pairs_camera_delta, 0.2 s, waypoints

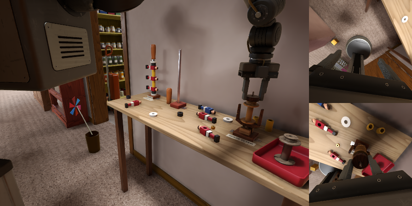R 358 -23 608, 1 94 33, 98 5 -18, 44. L -323 -187 595, 1 95 33, 99 4 -15, 110. Camera 1081, -1 -95 -33

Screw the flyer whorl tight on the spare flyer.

R: position x=+0 y=+0 z=+0 rotation rx=+0.2 ry=+16.1 rz=+5.5 grip=-7 | L: position x=+0 y=+0 z=+0 rotation rx=+0.0 ry=-0.4 rz=-0.1
